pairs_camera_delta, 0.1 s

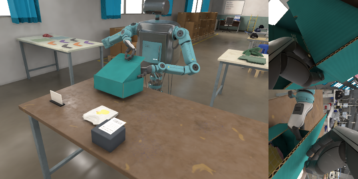R -53 -235 1361, -41 89 -20, 82 26 -51, 8, tips 15 36 124, 22 61 127, 4 57 126. L 17 -101 1306, -50 40 -77, 87 24 -44, 0, tips 17 -31 125, 21 -44 123, 4 -46 125. Base. Camera 1395, 3 -91 -42

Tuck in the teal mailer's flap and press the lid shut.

R: position x=+3 y=-11 z=-6 rotation rx=+6.2 ry=+2.0 rz=-3.8 grip=+2 thumb thumb_x=+0 thumb_y=+0 thumb_z=+0 index index_x=+1 index_y=+4 index_z=+0 middle middle_x=+0 middle_y=+0 middle_z=+0 | L: position x=+0 y=+0 z=+1 rotation rx=+0.1 ry=+0.0 rz=-0.2 thumb thumb_x=-2 thumb_y=-11 thumb_z=-3 index index_x=-1 index_y=+4 index_z=-1 middle middle_x=+0 middle_y=+3 middle_z=-2 | base forward=+0 left=+0 turn_left=+0.0
